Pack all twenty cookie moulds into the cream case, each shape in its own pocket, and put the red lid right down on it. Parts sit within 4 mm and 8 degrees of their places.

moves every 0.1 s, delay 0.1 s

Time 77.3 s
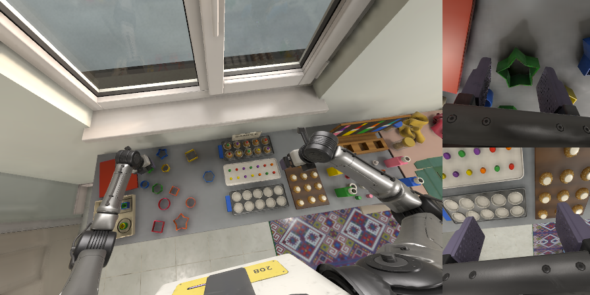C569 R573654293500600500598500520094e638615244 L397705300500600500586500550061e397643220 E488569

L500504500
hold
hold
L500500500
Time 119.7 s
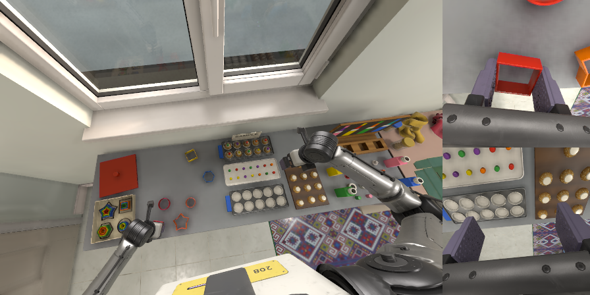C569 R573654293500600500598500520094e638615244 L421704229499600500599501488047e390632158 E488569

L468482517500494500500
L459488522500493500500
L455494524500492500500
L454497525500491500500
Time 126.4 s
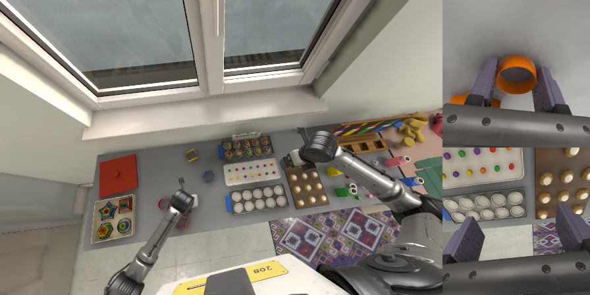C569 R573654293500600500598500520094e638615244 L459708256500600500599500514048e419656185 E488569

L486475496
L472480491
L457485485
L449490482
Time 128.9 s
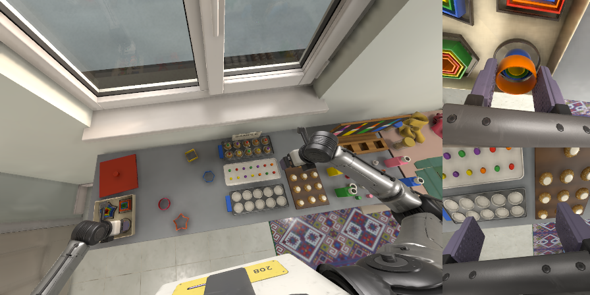C569 R573654293500600500598500520094e638615244 L380702229500600500599500514048e375615159 E488569

L501511500500500500510
L500506501500500500506
L500502500
hold
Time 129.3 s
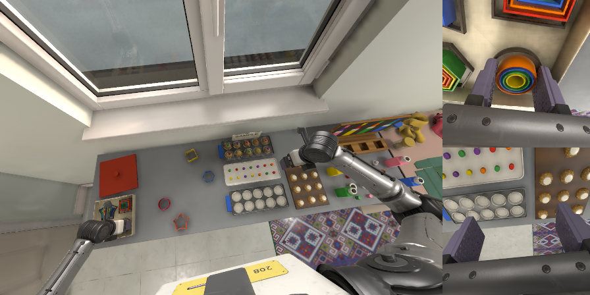C569 R573654293500600500598500520094e638615244 L380707229500600500599500514048e376618160 E488569

hold
hold
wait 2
L501490500
L504481500500499500529
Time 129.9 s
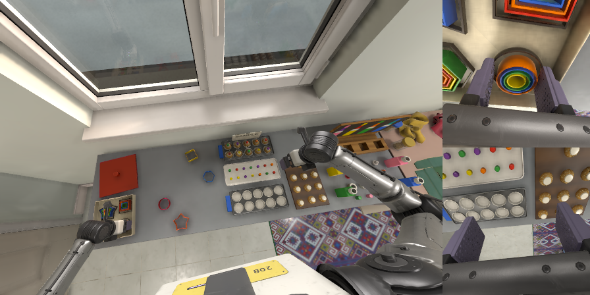C569 R573654293500600500598500520094e638615244 L380707229500600500599500514054e376618160 E488569

L516477502500497500500
L532481502500496500500
L547487503500495500500
L555493504500494500500
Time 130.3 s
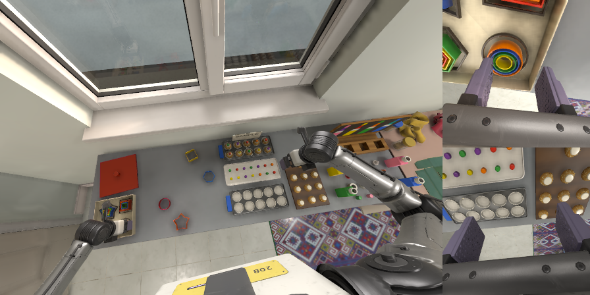C569 R573654293500600500598500520094e638615244 L386699230500600500598500517061e376615158 E488569

L557497505500493500500
L557499504501493500500
L556500504501493500500
L556502503500493499500
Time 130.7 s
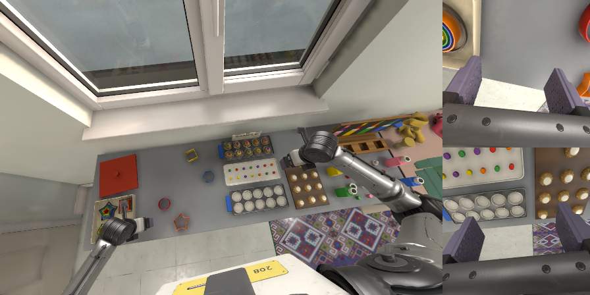C569 R573654293500600500598500520094e638615244 L409697231500600500596500527083e386627157 E488569

L556503504500492499500
L557505504500492500500
L555506504500493500500
L551507503500494500500
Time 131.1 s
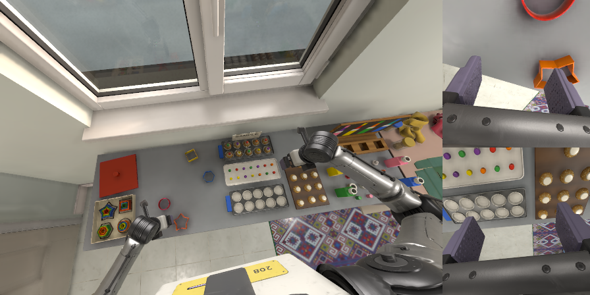C569 R573654293500600500598500520094e638615244 L430697233500600500593500536083e402640158 E488569

L538506502500495500500
L525505501500496500500
L511503501
hold
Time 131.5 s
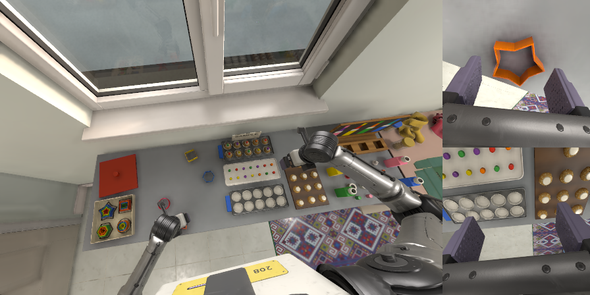C569 R573654293500600500598500520094e638615244 L449700234500600500590500544083e415647160 E488569

L500500500500500499500
hold
hold
L500506500
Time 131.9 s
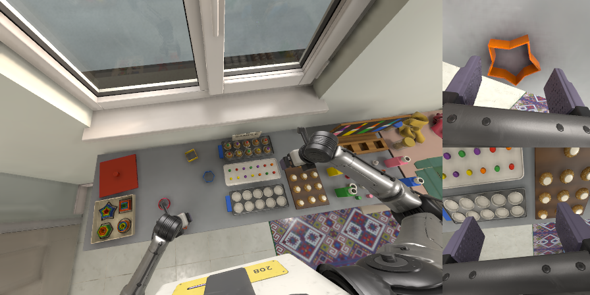C569 R573654293500600500598500520094e638615244 L450701234500600500589500545083e416648160 E488569

L500513500
L500516499
L500515499500501500497
L500510500500501500496
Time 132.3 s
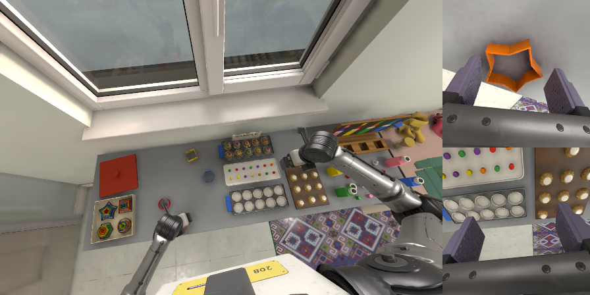C569 R573654293500600500598500520094e638615244 L450705234500600500589500545083e417648160 E488569

L500505501
hold
hold
L500500499500500500497
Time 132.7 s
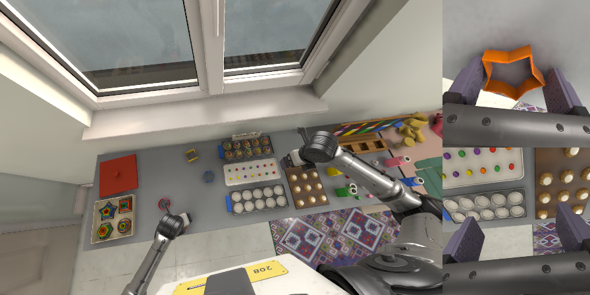C569 R573654293500600500598500520094e638615244 L450708234500600500590500544079e417648160 E488569

hold
L500500500500500500497
hold
L500500500500500500497
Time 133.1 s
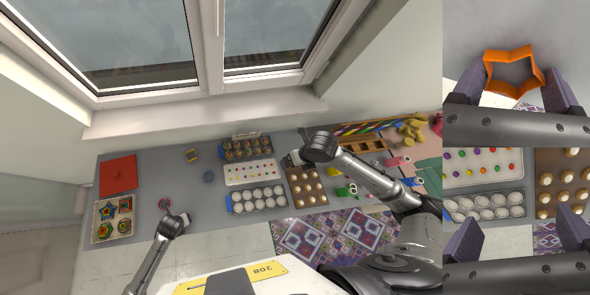C569 R573654293500600500598500520094e638615244 L450708234500600500590500544073e417648160 E488569

L500500500
hold
L500498500
L500489500
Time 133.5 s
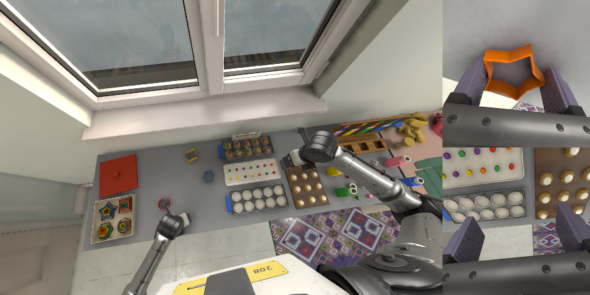C569 R573654293500600500598500520094e638615244 L450708234500600500590500544071e417648160 E488569

L497480500
L486478502
L472480504
L457485506500499500500
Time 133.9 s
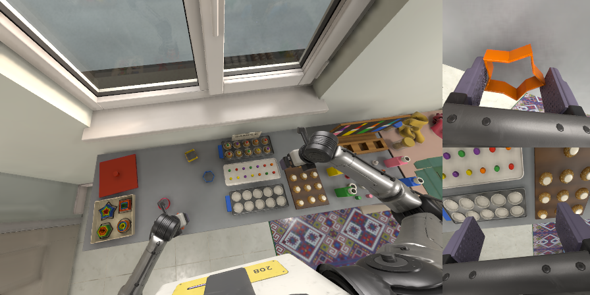C569 R573654293500600500598500520094e638615244 L447700234500600500590499544071e415647160 E488569

L447490507
L443494507
L443496507499499501500
L443498507
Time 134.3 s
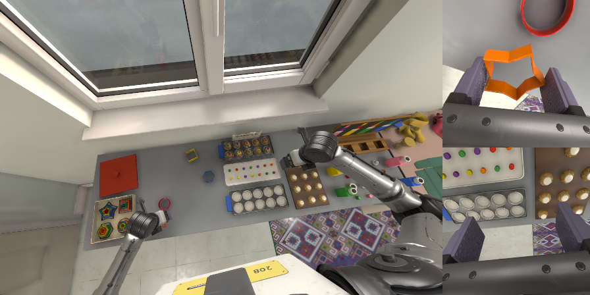C569 R573654293500600500598500520094e638615244 L425696237500600500589499545071e402641160 E488569

L444498507500499500500
L443499507
L443500507500499500500
L443501508
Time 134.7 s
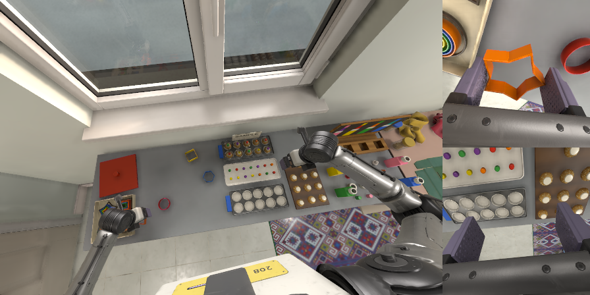C569 R573654293500600500598500520094e638615244 L402696240500600500589500546071e390633161 E488569

L444502508
L444503507501499501500
L443503507
L445504507500499500500
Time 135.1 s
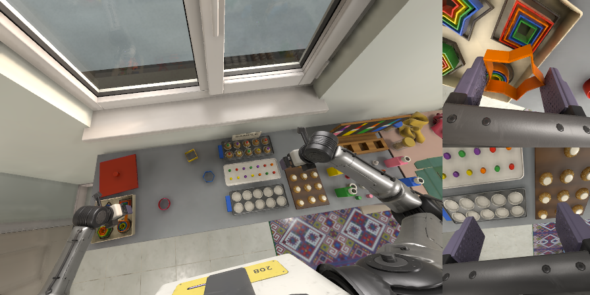C569 R573654293500600500598500520094e638615244 L381696243500600500588500547071e382627164 E488569

L448505507
L460504505
L475504503
L489503501
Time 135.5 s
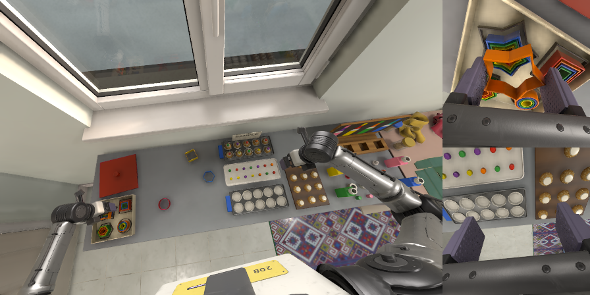C568 R573654293500600500598500520094e638615244 L359698246501600500588499548071e377625170 E488569

hold
hold
L500499500
L500500500500499500500
L500500500
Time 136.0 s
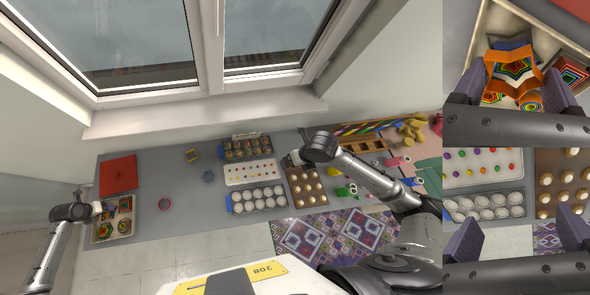C569 R573654293500600500598500520094e638615244 L357699246500600500588500548071e377624171 E488569

L500502500
L500506500
L500511500
L501515500
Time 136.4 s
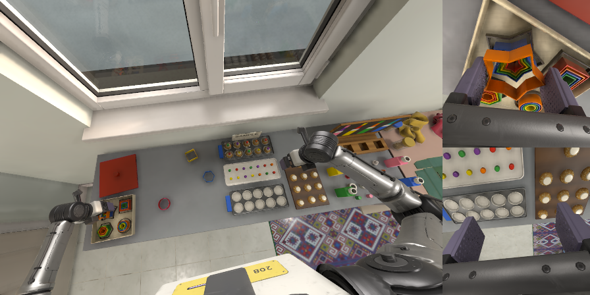C569 R573654293500600500598500520094e638615244 L357700246500600500588500548071e377625172 E488569

L501516500
L501514500
L500508500500500501507
L499503500
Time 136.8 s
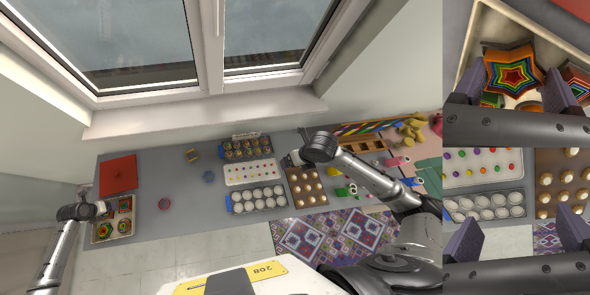C569 R573654293500600500598500520094e638615244 L357706246501600500588499548071e379628173 E488569

L499501500500500500500
hold
hold
hold
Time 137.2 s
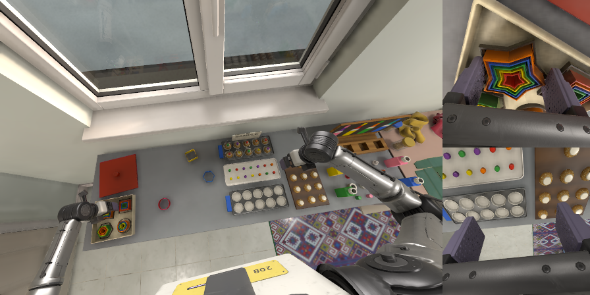C569 R573654293500600500598500520094e638615244 L357707246500600500588500548078e379628174 E488569

hold
hold
L500490500
L503481501500501500497
L514478505500504500500
